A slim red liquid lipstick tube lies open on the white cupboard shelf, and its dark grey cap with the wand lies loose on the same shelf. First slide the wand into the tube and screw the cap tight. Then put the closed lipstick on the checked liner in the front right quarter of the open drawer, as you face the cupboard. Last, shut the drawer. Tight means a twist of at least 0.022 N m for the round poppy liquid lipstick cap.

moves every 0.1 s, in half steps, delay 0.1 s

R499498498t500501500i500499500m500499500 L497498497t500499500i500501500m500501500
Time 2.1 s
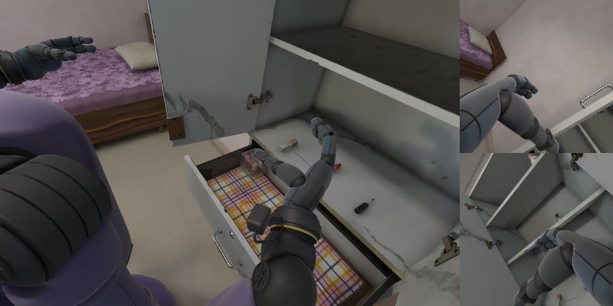C543 R527556317472497596589463525083t517489604i526592607m507592607e473625259 L418544378599495514514492401083t517511604i526408607m507408607e331596374

R511500504493504502500t500511501i500488500m500488500 L502504499497506497500t500489501i500512500m500512500
R531504509484508505500 L511512504490516493500
R553510518472514508500t500515501i500489500m500489500 L523520507485526489500t500485501i500512500m500512500
R569518527463520512500t500513500i500489500m500489500 L533528510481534486500t500488500i500511500m500511500
R576524533459524512500t500513500i500488500m500488500 L536536511477540485500t500494501i500503500m500502500e465518485
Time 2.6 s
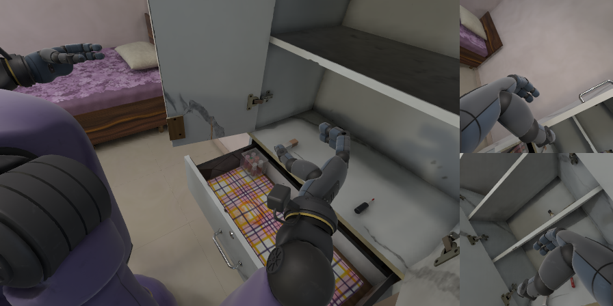C543 R537559321479512597593472524062t517502606i526580607m507580607e480621255 L422548378600490500498483401061t517498606i526421607m507421607e328599372

R574528537459530512500t500513500i500488500m500488500 L536540511476542484500t501484499i500511499m500506499e466510488
R569534542462534514500t500512500i500488500m500488500 L538546514474540482500t500496500i500502500m500501500e473506492
R560540543465538512500t500502500i500498500m500499500 L541554517474540482500t501485498i500511498m500506499
R549548544467542511500t501512498i500491498m500495499 L538570518477534485500t499504500i500502500m500502500
R538552547472544510500t500502500i500496500m500496500 L530580518485524489500i500501500m500501500
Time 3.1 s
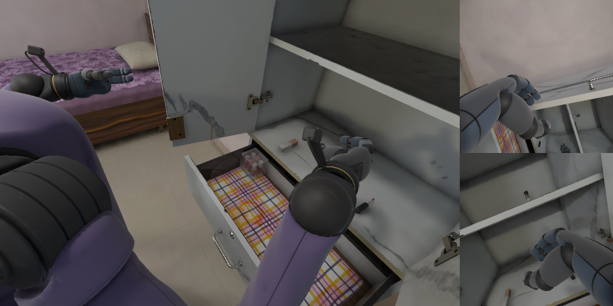C543 R557571332504546589600491501033t517517606i526566607m507566607e498610253 L434561382590471467458465416038t517483605i526429606m507429606e321602369

R528560546475548507500t500502500i500495500m500495500 L521588498496510493500
R521566546478550504500t500506499i500493499m500497500 L514586473507498490500t500504500
R517570547481550500500t501519495i500486496m500493498e523496555 L518578449508500481500
R515574548482550499500t500499500i500499500m500499500e520496565 L526566437502512473500
R515574546483548495500i500503501m500503501e511502572 L533552439495524469500
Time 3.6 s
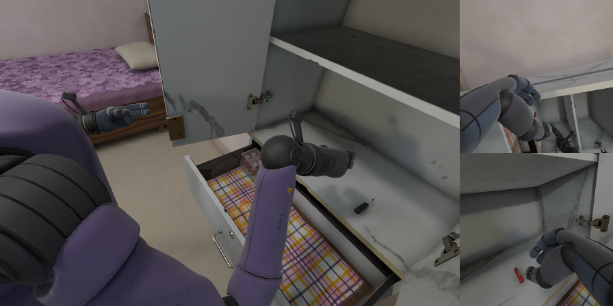C543 R565591345537565566590492458010t517530603i526556605m507556605e506608265 L441584376582459460447470420045t517490606i526429606m507429606e322612359

R516572545483544488500e502506576 L535540448491528468500
R516562536483536487500e496506568 L528526456492526472500
R515546527487526488500e493506556 L521518465492522479500
R508528515492516491500e495504538 L511510478496514486500
L503502490
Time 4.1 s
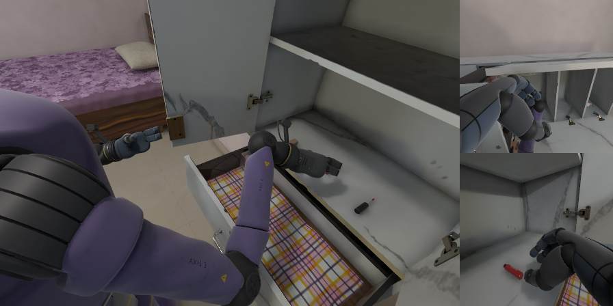C543 R571608355562568539569476432024t517520605i526560607m507560607e507609283 L449593363559438448425481437045t517490606i526429606m507429606e333612360

R498498499 L499496498500502500500
L497496497
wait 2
R496496499
R495492496 L496494499
R495492496
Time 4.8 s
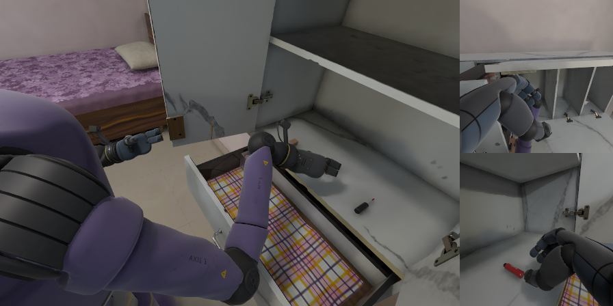C543 R571609355563568538568475431025t517520605i526560607m507560607e507610285 L449593363557437447423482438045t517490606i526429606m507429606e334612360

hold
hold
R507504504
R516510509
R525514514500498500500
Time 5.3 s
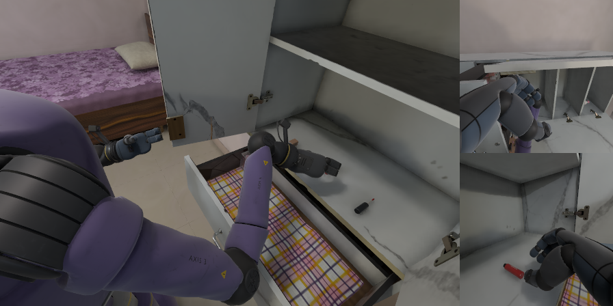C543 R572609355563568538568475431025t517520605i526560607m507560607e507609286 L449593363557437447423482438045t517490606i526429606m507429606e334611360

R531518516
R533520516
R531522516500498500500
R523522513 L497498497
R514520508
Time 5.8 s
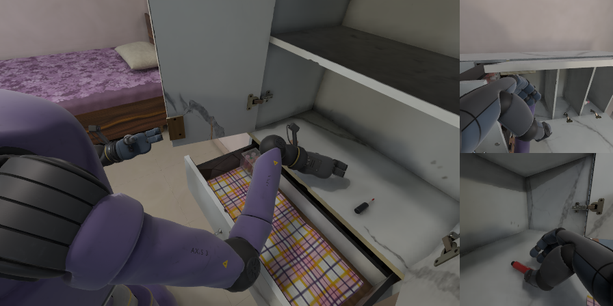C543 R580615360562568538569475432025t517520605i526560607m507560607e507608290 L449593363558437447423482438045t517490606i526429606m507429606e334611360

R506516502
R501514498
R499512498
Rt496498501
Rt495497501
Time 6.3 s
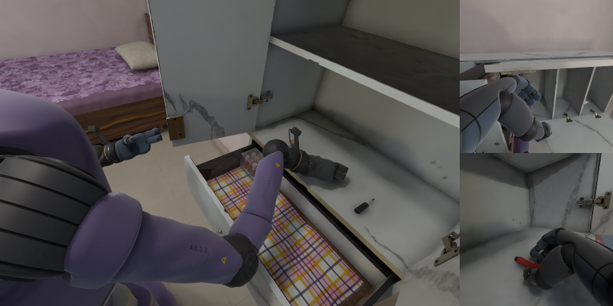C543 R582619361562568539570475432023t520522605i526560607m507560607e507608292 L448593363557437447423482438045t517490606i526429606m507429606e334612360

Rt494496501
Rt495501501i500495500m500495500
R499506498t496502501
R499504498i500494500m500494500
Rt496503500i500494500m500494500
Rt496504500i500494500m500494500
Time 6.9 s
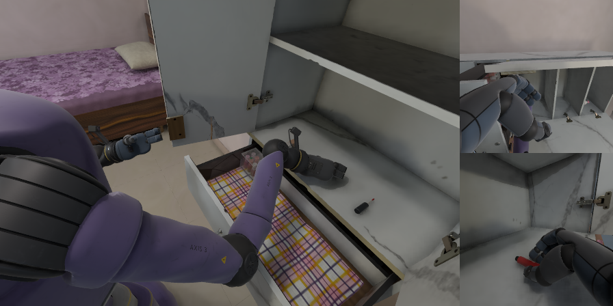C543 R582619361562568539570476432015t520525606i526556607m507556607e507608292 L448593363557437447423482438045t517490606i526429606m507429606e334612360

Rt497505500i500494500m500494500
Rt498502500i500493499m500493499
Rt498499500i500493499m500498499
Ri500492499
Ri500492499
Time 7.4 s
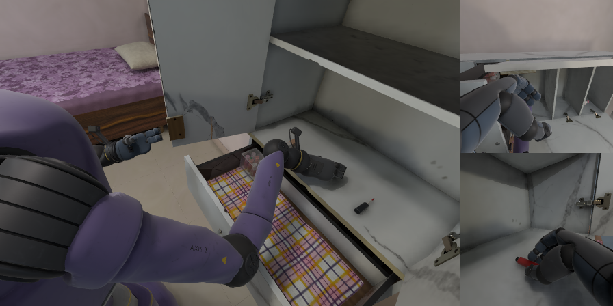C543 R583618361563568539569475432010t518527606i526552608m507552608e507608292 L449593363557437447423482438045t517490606i526429606m507429606e334612360

R496506499
R494500498t499503499i500496498m500497498
R492490498t499507498i500494497m500496498
R493476496t499512497i500492497m500495498e509492497
R494464494t499510497
R493474496t499507498i500495498m500498499
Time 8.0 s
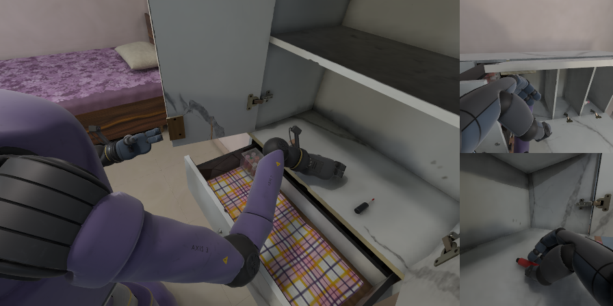C543 R582617361562568539570475433008t518527606i526550607m507550607e508608291 L449593363558437447423481438045t517490606i526429606m507429606e334612360

Rt498505498i500496498
hold
hold
R473492492499492496500
R445488487499484489500 L497498495498500499500
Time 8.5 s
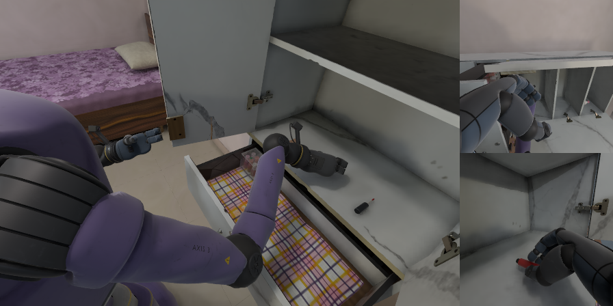C543 R582614361562568539570475433008t518527606i526550607m507550607e508607291 L449593363558437447423482438045t517490606i526429606m507429606e334612360

R422482482498478485500 L498498493498502499500
R408482480499474483500t499507499e488512429 L498498493
R397482481500472481500t499508498i500495498e487508427 L499498496498502499500
R392482484502472480500t499509498e484506435
R393484486504474480500t499510497i500494497m500497499e482506442 L497498497498502501500
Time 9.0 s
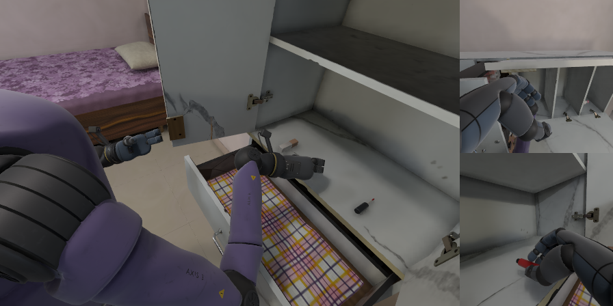C543 R561610357562560551578464449008t518527606i526550607m507550607e505611273 L449593362557436448423481440045t517490606i526429606m507429606e334612360

R393486488505476478500e482504450 L497498497498502501500
R392488490506476475500t499511497i500493497m500496499e479504458
R394488491508478475500t499510497e479506466 L498500499498500501500
R393490495509478476500e478508475
R394490497510478474500e479510481 L498498501498502501500
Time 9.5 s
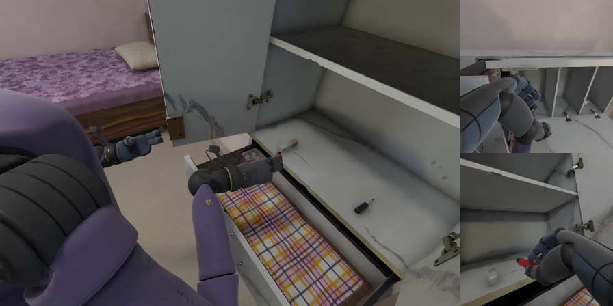C543 R532606355560544567578448465007t519528606i526550607m507550607e500612260 L449593362557436448422479441045t517490606i526429606m507429606e334611360

R394490497513478472500e479510485 L498498501498502501500
R394490497515476471500e480510490 L499498504498500501500
R395488495516476474500e481510492 L499498504498500501500
R395488495518474474500e485508495 L499498502498500501500
R397486494520470475500e492504498 L498500501498500501500
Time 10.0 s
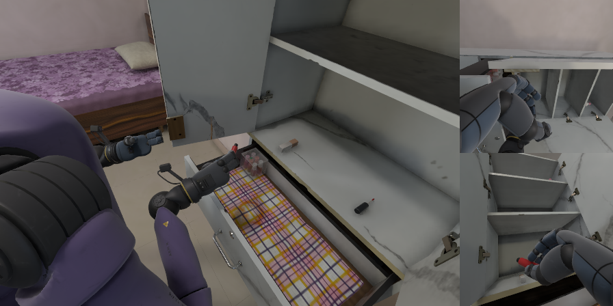C543 R503603355552520583569432474007t519528606i526550607m507550607e494615256 L449593363557435449422476442045t517490606i526429606m507429606e334611361

R398484492523468478500e498502501 L499500502
R401482489525464480500e503500505 L500500500499502502500
R404478485527462481500 L501500498
R411478483526462483500 L501500496
R422478482525462487500 L502500494502502501500
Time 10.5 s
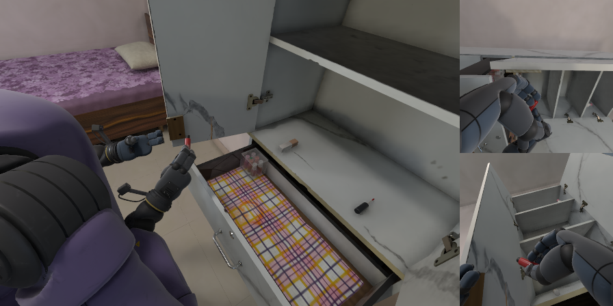C543 R475598353525492596561424478007t519528606i526550607m507550607e493615256 L449594363558436450422474443045t517490606i526429606m507429606e334610362

R436480485521468492500
R452484487516476495500 L501498496
R473490492509486497500t497509497m500497499
Rt496506498i500496498m500498499
R498498499t496505499i500496499m500498500 L496498499
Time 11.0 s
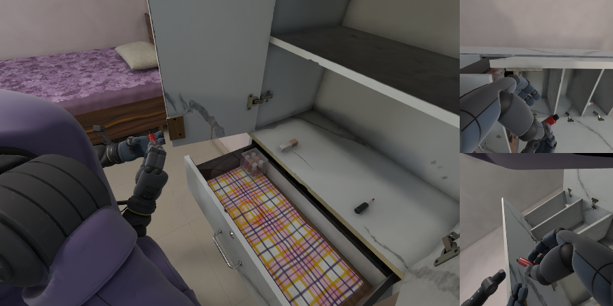C543 R459593350499474597560423480007t519528606i526550607m507550607e495615259 L450594362557436449421474444045t517490606i526429606m507429606e335610362

R498498499
Rt498506499
Rm500498499
L500496494t500495500i500505500m500505500
L504492489502500499500
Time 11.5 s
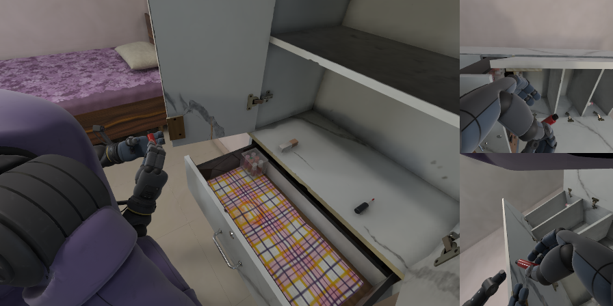C543 R459593350499474597560423480009t517527606i526551607m507551608e495615259 L450594363558436449421474444045t517490606i526429606m507429606e335610362

L508488481503498497500t500495500i500505500m500505500
L509484476503496497500t500496500i500505500m500505500
L511482476t500496500i500505500m500505500
L512482481t500496500i500505500m500505500
L510484486t500496500i500505500m500505500
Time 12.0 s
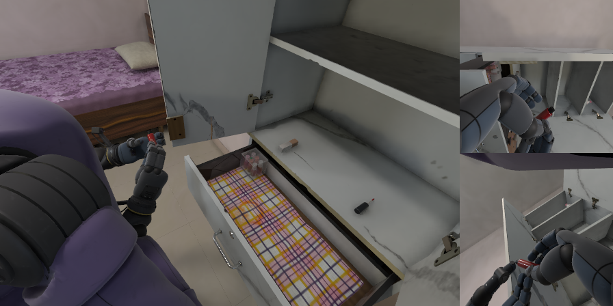C543 R459593350499474597560423480009t517526606i526551607m507551607e495615259 L453591358557436449422477442031t517484606i526437606m507437606e338613359

L507486490t500496500i500505500m500505500
L504490493t500496500i500505500m500505500
Lt500496500i500505500m500505500
Rt500507498 Lt500496500i500505500m500505500
Lt500496500i500505500m500505500
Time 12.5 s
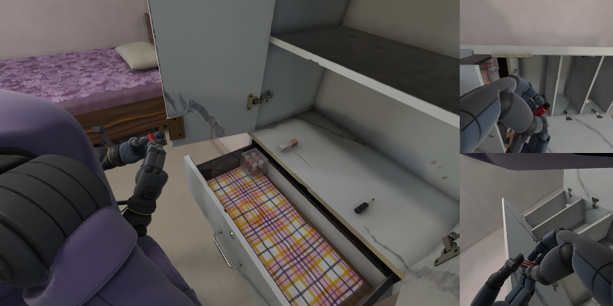C543 R459593350499474597560423480009t517526606i526551607m507551607e495615259 L455589356557436449422477442019t517479606i526444606m507444606e339613358

Lt500496500i500505500m500505500
Lt500495500i500505500m500499500
Lt499500500i500505500m500499500
Li500506500
hold
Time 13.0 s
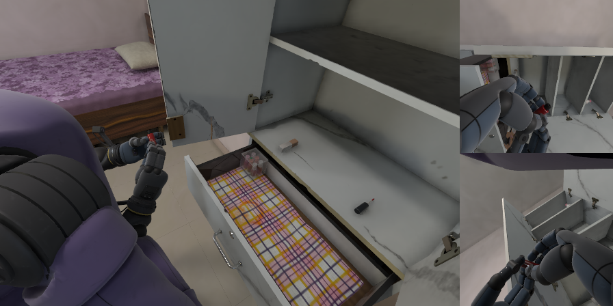C543 R459593350499474597560423480008t518527606i526551607m507551607e495615259 L455589356557436449422477442013t517476606i526448607m507447607e339613358

Rt499503499i500498499m500499500
Rt500501500i500501500m500501500 Li500507499
Rt500498500i500502500m500502500
Rt500496500i500504500m500504500 Lt500497499i500503499m500500499
Rt499490499i500510499m500510499 Lt501491498i500506498m500504499
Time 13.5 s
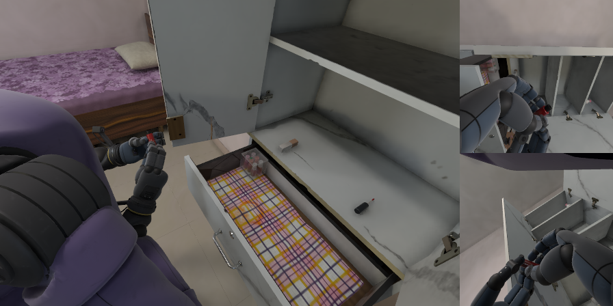C543 R459593350499474597560423480011t519525606i526552608m507552608e495615259 L455589356557436449422477442014t517478606i526449607m507449607e339613358

Rm500510499 Lt501485496i500509496m500506498
Rt499496499i500506499m500506499 Lt501482495i500512495m500507497
Rt499500500
Lt501484495
hold
hold
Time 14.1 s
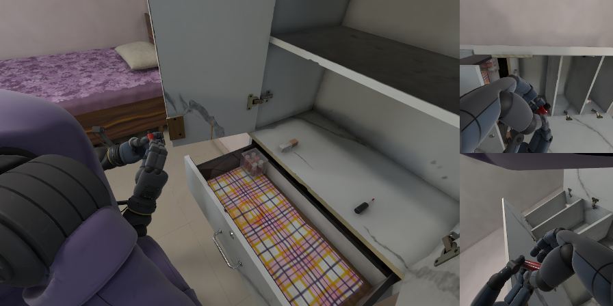C543 R459593350499474597560423480027t517518605i526561606m507561606e495615259 L455589356557436449422477442010t517475606i526450607m507450607e339613358

hold
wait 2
R503506490
R511522478500502500500
R528528475494510505500
R555524483484524512500
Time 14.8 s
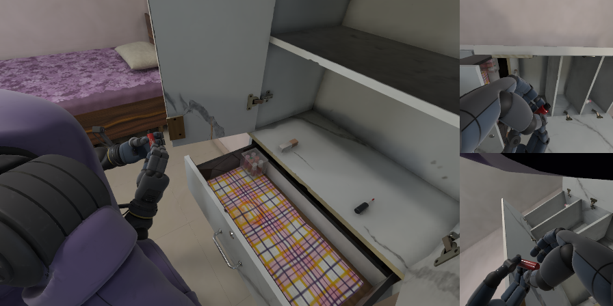C543 R461597348500475597560423480027t517519606i526561606m507561606e496613256 L455589356557436449422477442010t517475606i526450607m507450607e339613358

R576518492477536514500
R585514497476542518500
R587512497478542518500
R589512496478542518500
R592512494480542519500
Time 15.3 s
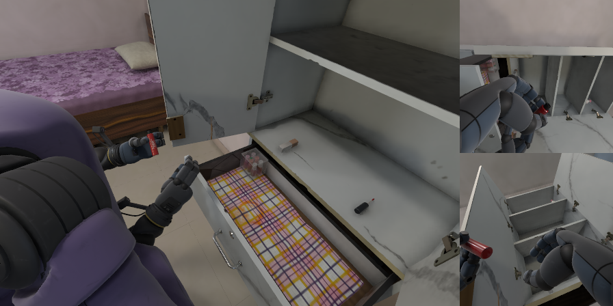C543 R482602346532495595564427474027t517519606i526561606m507561606e495611250 L455589356557436449422477442010t517475606i526450607m507450607e339613358

R592510493483540520500
R591510490485538521500
R591510488486538519500e502502507
R592508486488536519500
R594506487490534520500
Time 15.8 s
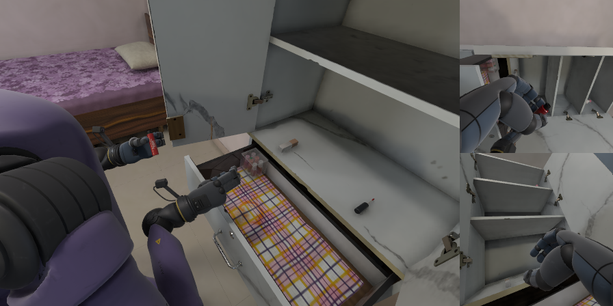C543 R509607342563518575565434461027t517519606i526561606m507561606e494611249 L455589356557436449422477442010t517475606i526450607m507450607e339613358

R593504484492532520500
R593502482494530521500e513498512
R594502481495528522500e519494514 L497496497
R594502479497526522500e517494513
R596500475497524524500e515494511
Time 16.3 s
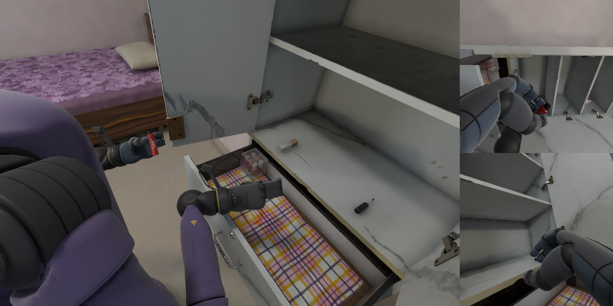C543 R538610336577539551564446445027t517519606i526561606m507561606e498610252 L455589356557436449422477442010t517475606i526450607m507450607e339613358

R594498472499522525500e516492509
R592496472501518523500e518490510
R593494470501516525500e520488508
R592494467501514525500e520486508
R585494467503510524500e521484506 Lt500485495i500512494
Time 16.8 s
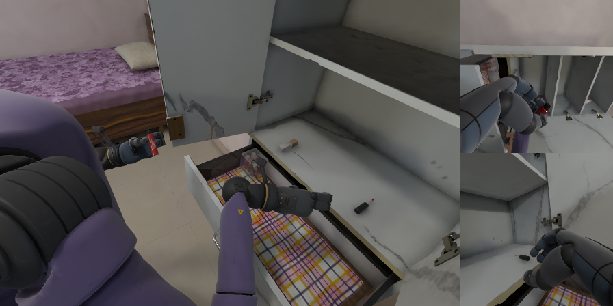C543 R565610328573558537564462433027t517519606i526561606m507561606e503607254 L455589356557436449422477442010t517475606i526450607m507450607e339613358

R572492470502508521500e519484506
R556492475501506517500e517486507
R534494483503504511500e513490506
R513494491
hold
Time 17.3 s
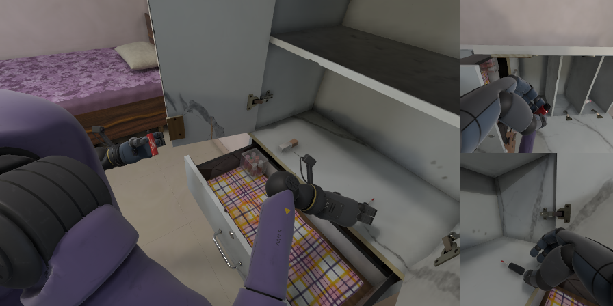C543 R580610322564568535566475429027t517519606i526561606m507561606e506604255 L455589356557436449422477442010t517476605i526450607m507450607e339613358

hold
R496498499
hold
hold
R498498499
hold
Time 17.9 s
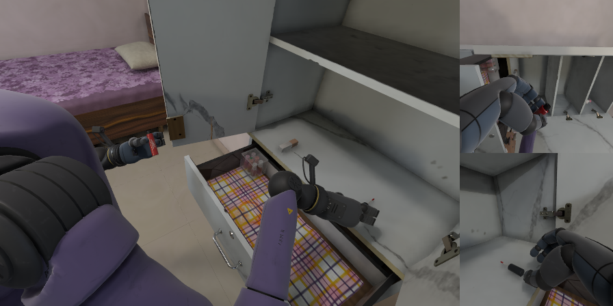C543 R580610322564568535565475429027t517519606i526561606m507561606e507604255 L455589356557436449422477442010t517476605i526450607m507450607e339613358

hold
hold
R506502502500498500500
R517506507
R528510513500496500500
R533514516500496500500
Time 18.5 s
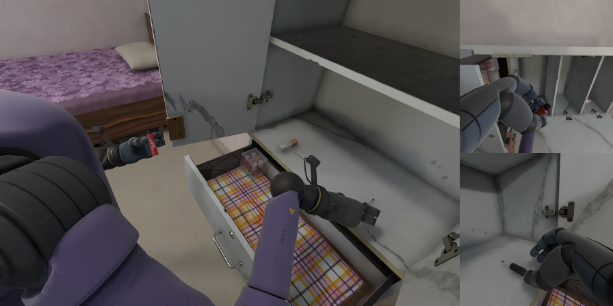C543 R582611323564568536566475429027t517519606i526561606m507561606e507604256 L455589356557436449422477442010t517476605i526450607m507450607e339613358

R534516519498496499500
R533516516500496500500
R524518511500496500500
R515518507
R505516504e503498505
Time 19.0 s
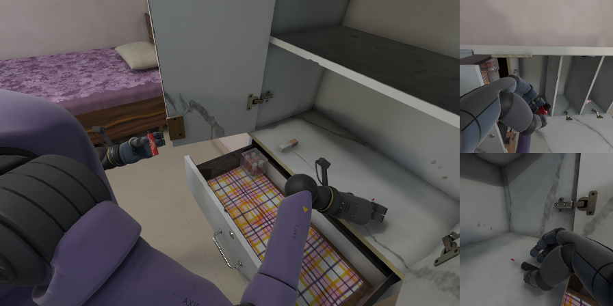C543 R591617327562568538569475432027t517519606i526561606m507561606e510603261 L455589356557436449422477442010t517476605i526450607m507450607e339613358

R498516499
R499514498t497498500
Rt495497501
Rt494496501
Rt493495501
